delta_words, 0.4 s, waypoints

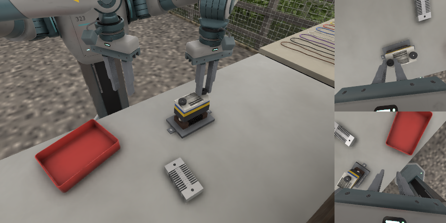R -142 357 473, 0 100 0, -90 0 44, 45. L 117 385 497, 0 100 0, -91 0 -40, 26. Base. Camera 512, -1 70 72, 100 1 0

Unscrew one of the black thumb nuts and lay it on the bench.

R right 0 L left 1 up 3 away 1 ccw 62 close 13
